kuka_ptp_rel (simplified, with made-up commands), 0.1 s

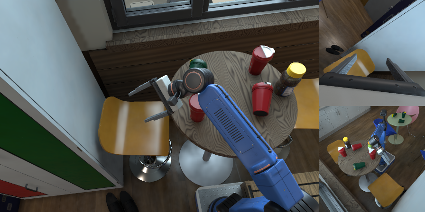R joints 63 -11 88 45 72 71, 674 -453 1163, 80 -9 -59, 38 -68 63, 114. Camera 593 4 1907, 0 -52 -86, -99 10 -7

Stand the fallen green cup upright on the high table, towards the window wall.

PTP_REL {A1 2.73, A2 0.80, A3 -1.94, A4 0.36, A5 2.11, A6 -2.56}
GRIP(110.0)
